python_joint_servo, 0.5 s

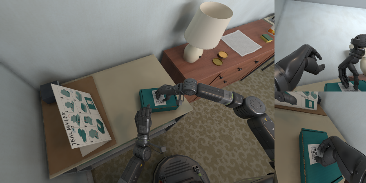R joints 102 3 -87 61 87 -55 13, 610 135 889, -5 7 -100, 66 75 2, 22, tips 15 28 124, 21 65 125, 4 66 125, -12 66 121, -28 68 109. L joints 29 78 -35 128 -67 -38 156, 524 258 1006, 84 -50 -20, -34 -20 -92, 9, tips 16 -30 124, 15 -64 125, 7 -44 74, -10 -41 66, -21 -39 59. Torso joints 177. Base. Camera 299 406 1629, 47 -15 -87, -25 -97 4
right.servo_j([1.786, 0.044, -1.527, 1.073, 1.525, -0.957, 0.232])
right.gripper.move(0.022)
right.move_thumb(0.015, 0.028, 0.124)
right.move_index(0.021, 0.065, 0.125)
right.move_middle(0.004, 0.066, 0.125)
right.move_ring(-0.012, 0.066, 0.121)
right.move_little(-0.028, 0.068, 0.109)
left.servo_j([0.510, 1.359, -0.614, 2.229, -1.172, -0.668, 2.716])
left.gripper.move(0.009)
left.move_thumb(0.016, -0.030, 0.124)
left.move_index(0.015, -0.064, 0.125)
left.move_middle(0.007, -0.044, 0.074)
left.move_ring(-0.010, -0.041, 0.066)
left.move_little(-0.021, -0.039, 0.059)
torso.move(0.177)
base.move(0.000, 0.000, 0.000)

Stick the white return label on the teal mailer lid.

right.servo_j([1.808, 0.089, -1.534, 1.236, 1.468, -0.972, 0.376])
right.gripper.move(0.023)
left.gripper.move(0.008)
left.move_thumb(0.016, -0.031, 0.124)
left.move_index(0.016, -0.063, 0.125)
left.move_little(-0.022, -0.039, 0.058)
